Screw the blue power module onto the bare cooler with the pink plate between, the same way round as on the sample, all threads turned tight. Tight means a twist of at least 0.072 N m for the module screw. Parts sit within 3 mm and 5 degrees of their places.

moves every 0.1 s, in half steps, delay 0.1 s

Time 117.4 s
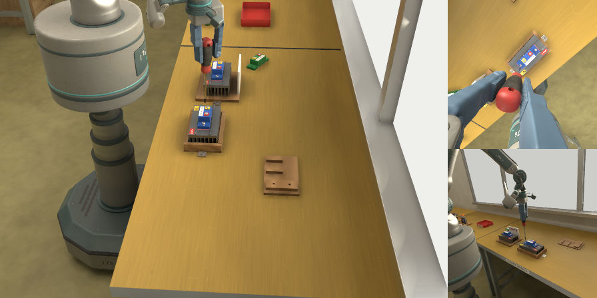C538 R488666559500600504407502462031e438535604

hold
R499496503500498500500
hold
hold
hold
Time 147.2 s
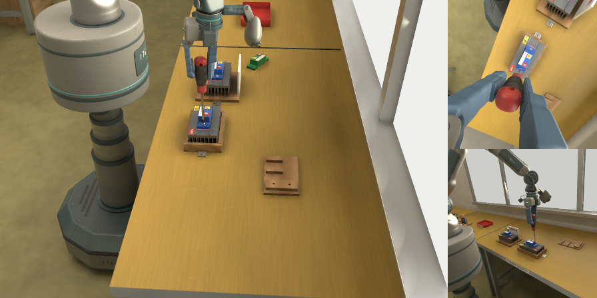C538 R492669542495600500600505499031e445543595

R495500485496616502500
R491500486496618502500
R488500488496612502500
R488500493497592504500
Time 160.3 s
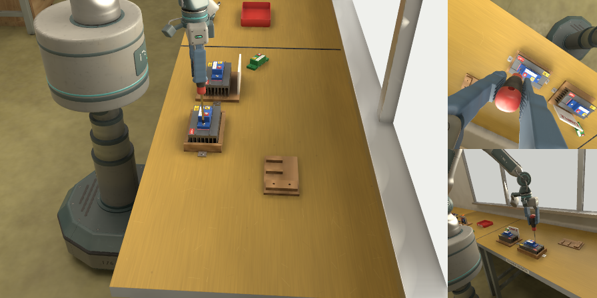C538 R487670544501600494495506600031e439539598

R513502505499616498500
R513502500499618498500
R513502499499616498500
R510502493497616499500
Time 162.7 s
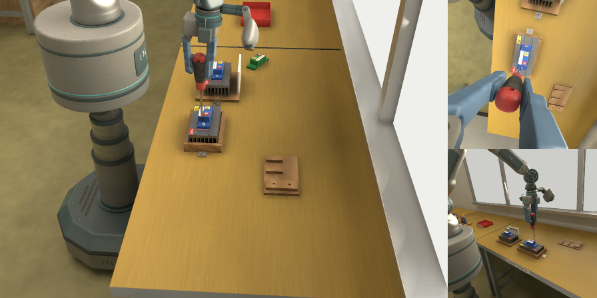C538 R491667542494600498600506492031e444542596

R489492514502386499500
R485494511502384499500
R485494509502384499500
R483496506500386500500
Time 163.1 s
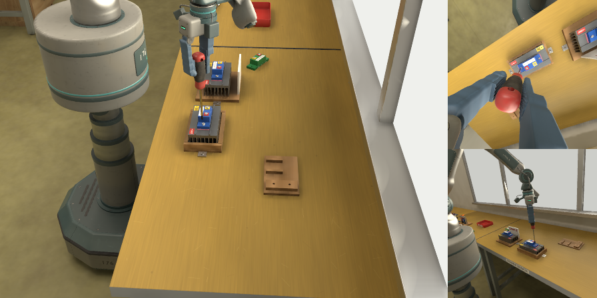C538 R489666545498600495570505571031e441539599

R484494503500386500500
R486494498500386500500
R487496495500384500500
R489496494500384500500
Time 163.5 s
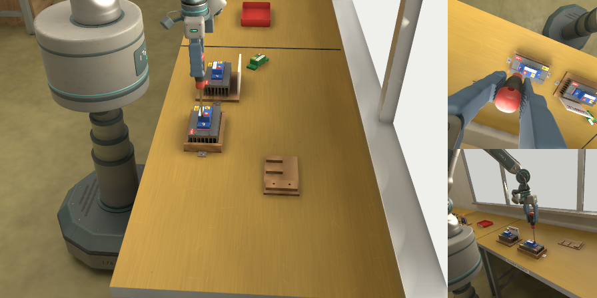C538 R486666544503600495492506600031e437537600

R489496492501384502500
R493496490501384502500
R497496488500386500500
R499496489499386498500
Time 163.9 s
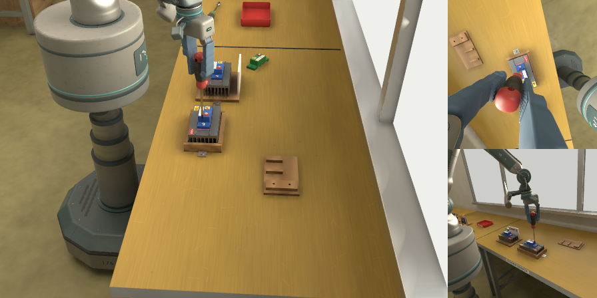C538 R485666542505600499418505558031e436537598

R500498491499388498500
R501498493500408500500
R503496496500434500500
R502496499498464501500
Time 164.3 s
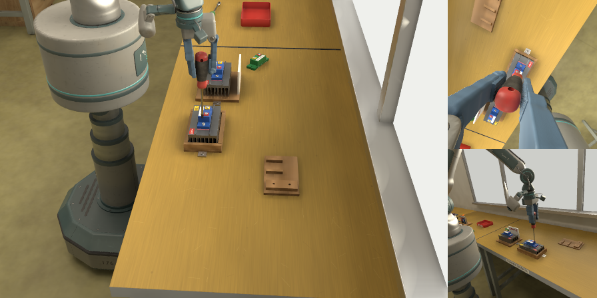C538 R485666540505600503401505487031e437539595

hold
R497496504499498498500
hold
hold
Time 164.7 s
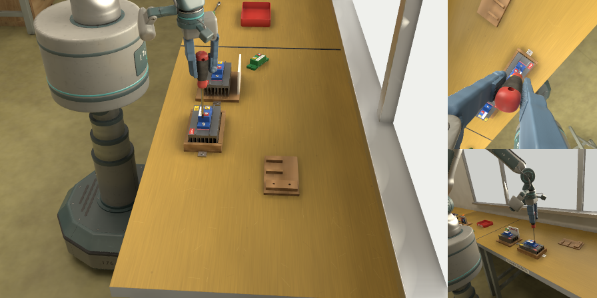C538 R485666540505600503403506477031e437539595

R498498501
hold
hold
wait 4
R501502497
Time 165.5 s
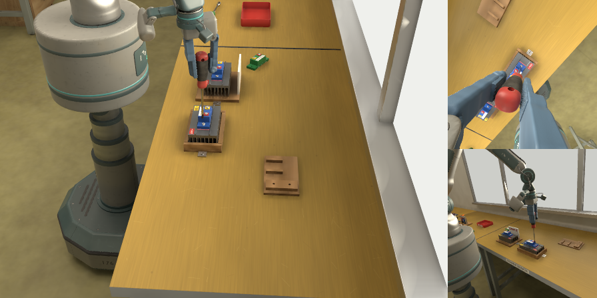C538 R485666539505600503403506477031e437539595

R503508492
R499510494
R498508501
R498506505
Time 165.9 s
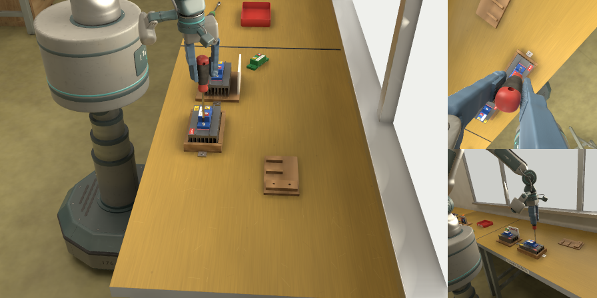C538 R486668538505600503403506477031e438541593

R498506505
R499506503
R498504501500504500500
R495502504500524500500
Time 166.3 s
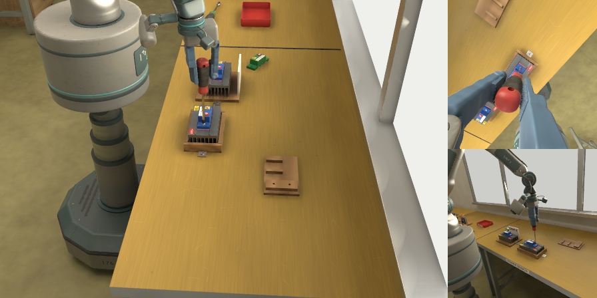C538 R486670538505600503403506477031e438541592

R494502507500550500500
R493502512500580500500
R494502516500602500500
R497502517500614500500
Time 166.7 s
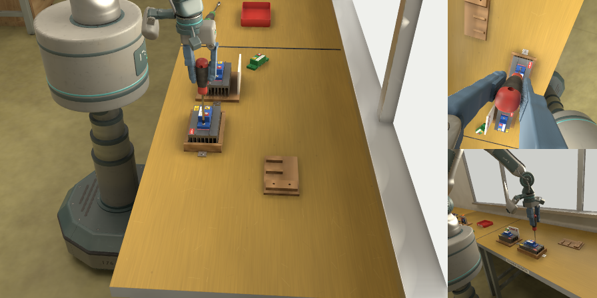C538 R485670540506600500403506522031e438540594

R500502518501616502500
R503502516503616501500
R505502515502616499500
R507502514501616497500
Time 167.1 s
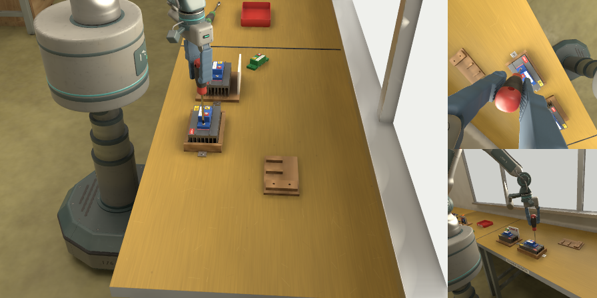C538 R486670543504600495454506589031e438539597

R510502513501616497500
R512502507501616497500
R513502505501616497500
R513502500499616498500
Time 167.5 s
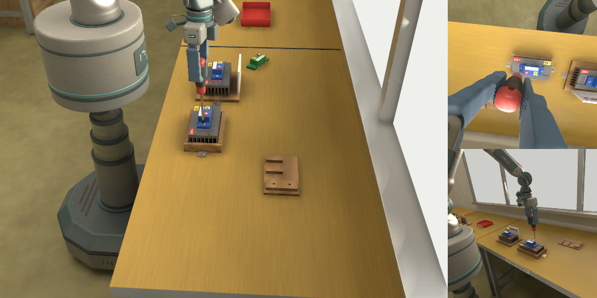C538 R488670544499600494538506592031e441539598

R513502499499616498500
R511502495499616498500
R509502491496616497500
R506502489496616500500
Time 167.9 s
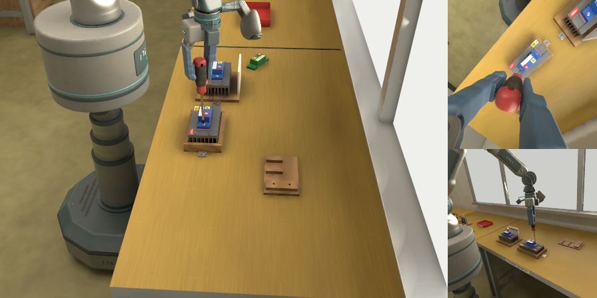C538 R491670543495600498595505531031e444542596

R503502488496616500500
R499502487497618499500
R496502486498618501500
R492502488498616501500
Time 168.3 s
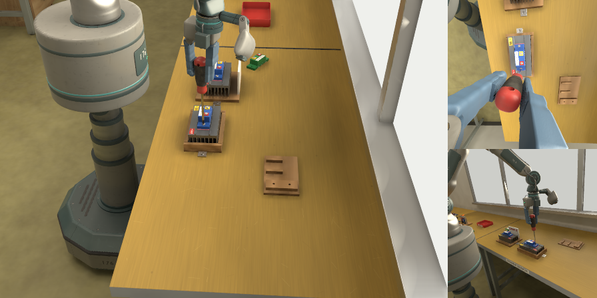C538 R492670540495600502585505447031e445544593

R489502490497612504500
R489502494497592504500
R489500496499566503500
R493494499499536503500
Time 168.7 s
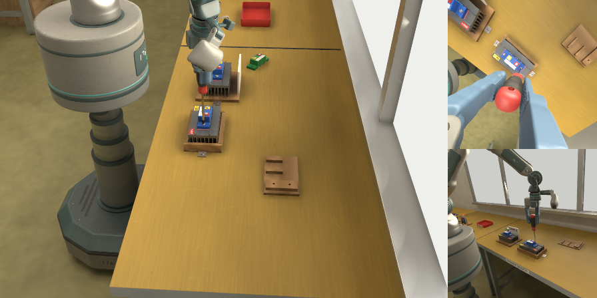C538 R491670538498600505527506404031e444545591

R495486503499508503500
R498484505499478503500
R502490508498450501500
R505494511500420500500
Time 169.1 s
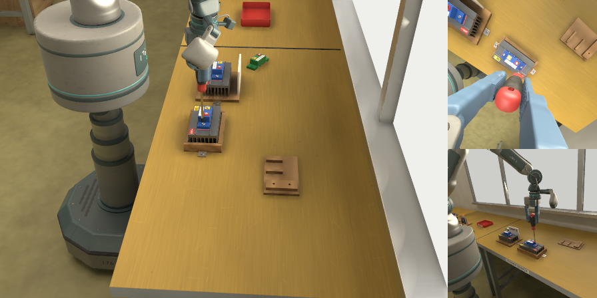C538 R490668538497600505529506404031e443544591

R505492515500398500500
R501492517500388500500
R498492519501386497500
R495494518502386499500
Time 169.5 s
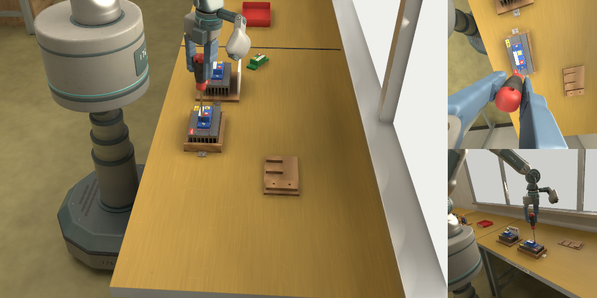C538 R491667541494600501587506452031e444543594

R494494516502386499500
R492494515502386499500
R488492512502386499500
R485494509502386499500
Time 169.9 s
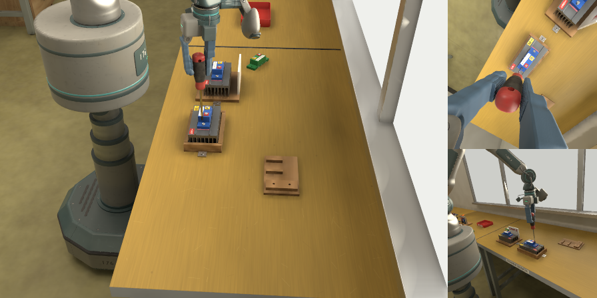C538 R490667544496600496594505535031e442540598

R484494508500386500500
R485496505500384500500
R486494502500384500500
R484496499502386499500
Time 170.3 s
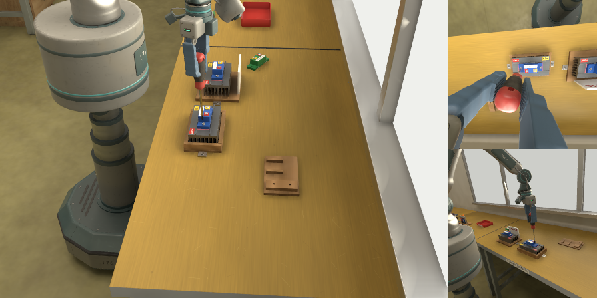C538 R487666545500600494534505594031e439538600

R485496496501386502500
R489496494500384500500
R492496493500384500500
R494496492500386500500
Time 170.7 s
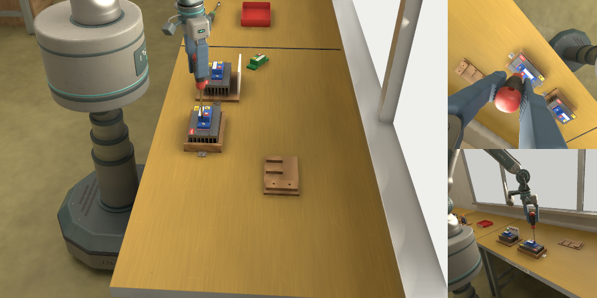C538 R485666543505600497450505587031e436537599

R498496490500384500500
R499496489500384500500
R502496490500388500500
R503496492499408498500
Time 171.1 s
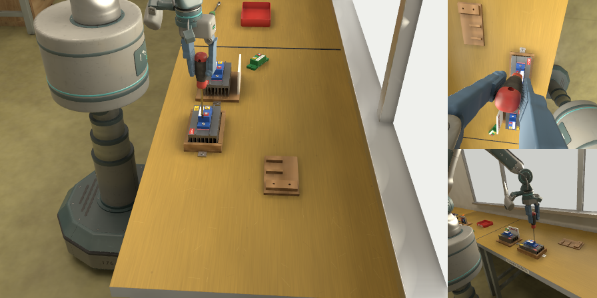C538 R485666541505600501402505518031e436538596

R503496496499434498500
R500496500497466499500
hold
R497498504500498500500
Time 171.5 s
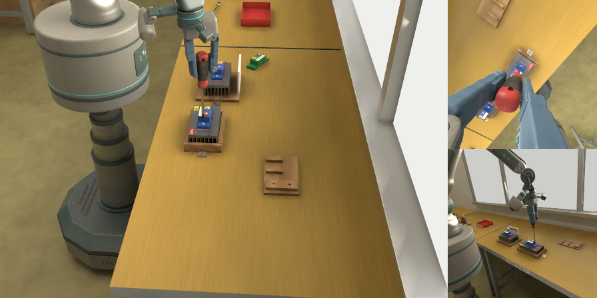C538 R486666539505600503403506478031e437539595

hold
hold
hold
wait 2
R499502494
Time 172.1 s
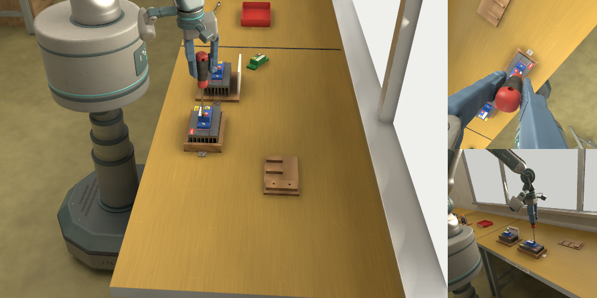C538 R485666540505600503403506477031e437539595

R501506488
R501510493
R500508500
R498506505
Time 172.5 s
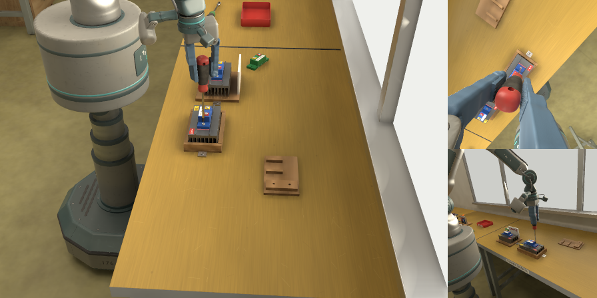C538 R486668538505600503403505477031e438541593

R498506505
R499506503
R498506501500502500500
R495502504500522500500
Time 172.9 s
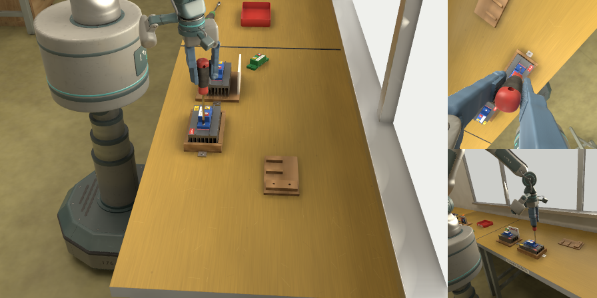C538 R486670538505600503403505477031e439541592

R494502507500550500500
R493502512500580500500
R494502516500604500500
R497502517500614500500
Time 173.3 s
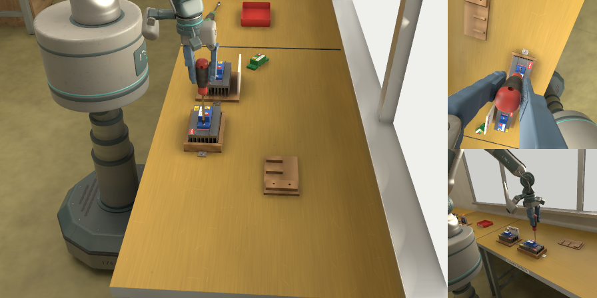C538 R485670539506600500403506522031e438541593

R500502518500616500500
R503502516500616500500
R505502515502616499500
R509502514501616497500
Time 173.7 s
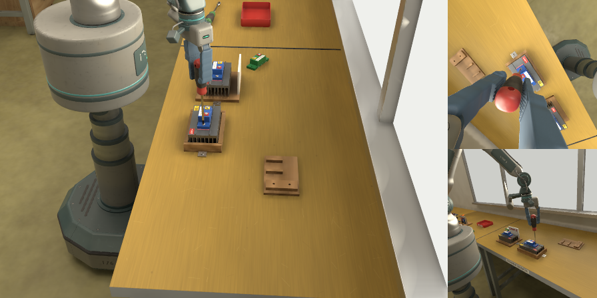C538 R486670543503600495454506588031e438539597

R510502513501616497500
R512502507501616497500
R513502505501616497500
R513502500498616496500
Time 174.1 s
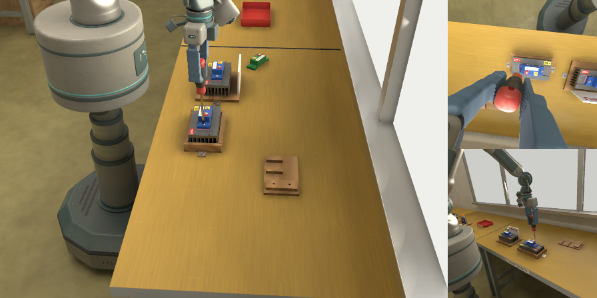C538 R488670544498600495538506592031e441539598

R513502499496616497500
R513502494497616499500
R511502490497616499500
R506500489497616499500
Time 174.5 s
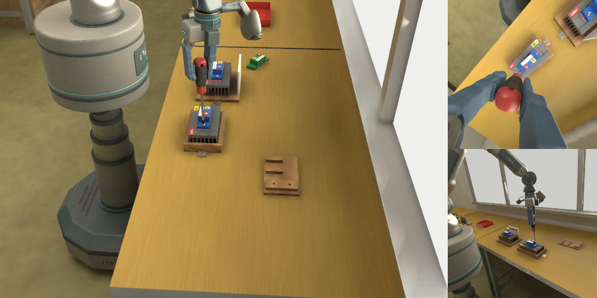C538 R491670543494600498595506531031e444542596

R501500488497616499500
R499500487496618500500
R496500486496618502500
R492500488496616502500
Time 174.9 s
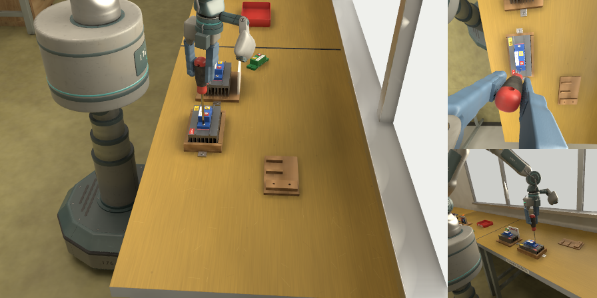C538 R492670540495600503585506447031e445544593

R490500489496612502500
R489500492497592504500
R491500495499566503500
R493492499499536503500
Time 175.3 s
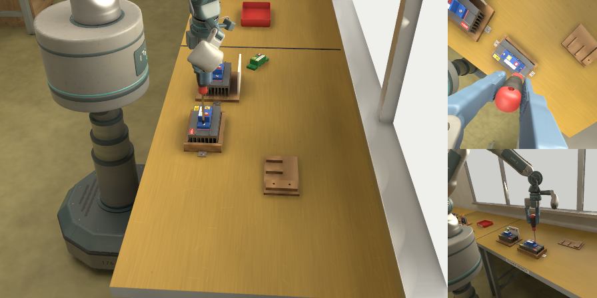C538 R491670538498600506527506404031e444545590

R495486503498508501500
R498484505498478501500
R502490508498450501500
R505494511500420500500
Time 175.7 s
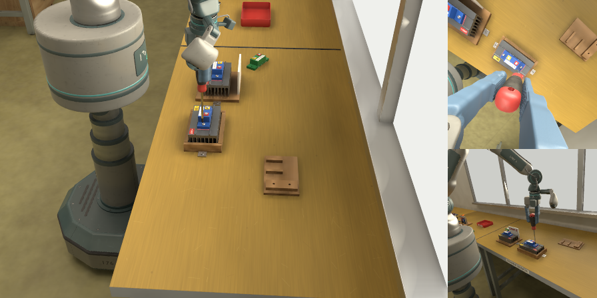C538 R490668538497600505529505404031e443544591

R505494515500398500500
R501492517500388500500
R498492519502386499500
R495494518502386499500
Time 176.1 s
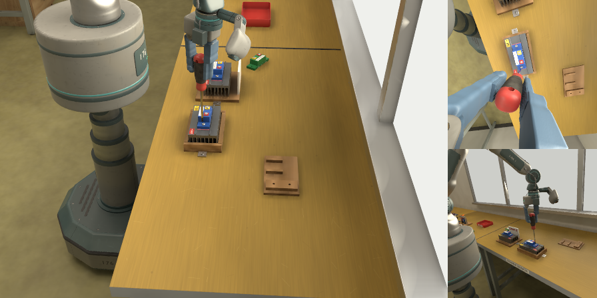C538 R492667541494600501587506451031e444543594

R492494517501386497500
R490492516502386499500
R488492512500386500500
R486494509500386500500
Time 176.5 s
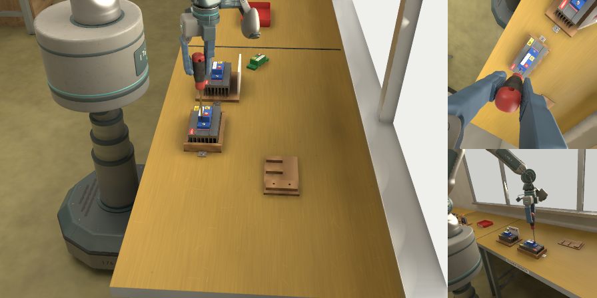C538 R490667544496600496594505535031e442540598

R484494508502384499500
R485496505503384501500
R486496502500386500500
R486496498500386500500
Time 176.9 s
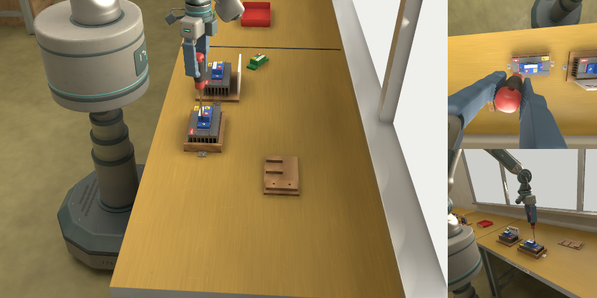C538 R487666545500600495534505594031e439538600

R485494496500384500500
R489494494500384500500
R489496492500386500500
R495496489500386500500
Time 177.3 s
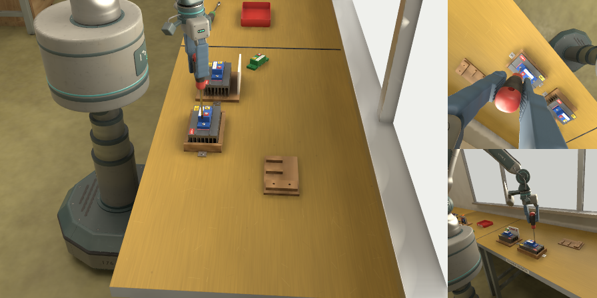C538 R485666543505600496450506587031e436537599

R498496490500384500500
R500498491500384500500
R502498490500388500500
R503496492498408501500
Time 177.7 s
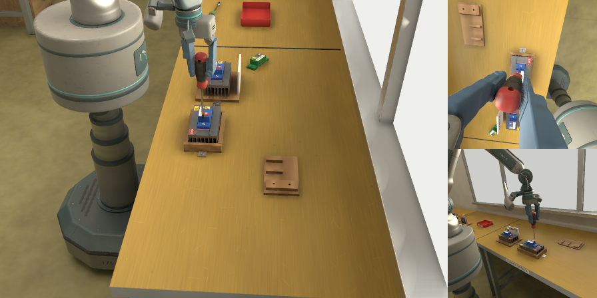C538 R485666540506600502402505519031e436538596

R503496496497434499500
R500496500499464498500
hold
hold
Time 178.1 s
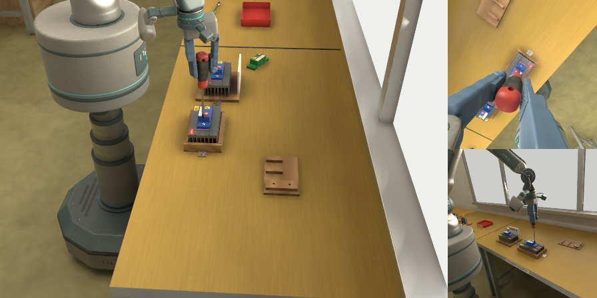C538 R486666539505600503403506477031e437539595

hold
R499496503500500500500
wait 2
R499504498
R501512493
